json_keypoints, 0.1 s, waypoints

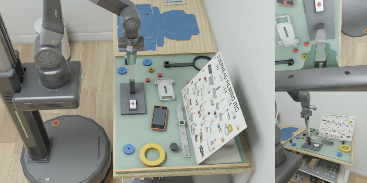R 425 -22 244, 0 0 -100, -100 0 0, 16. Base. Camera 411 -1125 1285, 2 66 -75, 100 -4 -1
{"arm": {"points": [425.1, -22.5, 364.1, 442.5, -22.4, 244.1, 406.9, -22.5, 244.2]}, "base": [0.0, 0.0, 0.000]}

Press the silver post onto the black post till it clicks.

{"arm": {"points": [424.8, -22.1, 343.7, 435.1, -22.0, 223.7, 414.8, -21.9, 223.7]}, "base": [0.3, 0.1, 0.000]}
